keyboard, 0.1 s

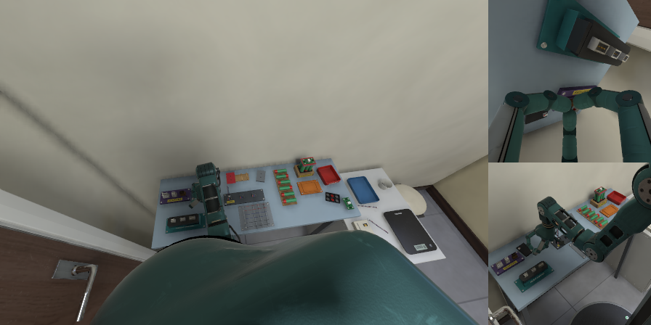R -223 758 323, -63 78 -3, -78 -63 1, 7, tips 0 -7 135, 12 7 136, -12 7 137. Base. Head -35 55. Camera 824, 0 82 57, 100 0 0

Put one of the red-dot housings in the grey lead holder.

> d1 r3 s2 k1 e3 j2 x7
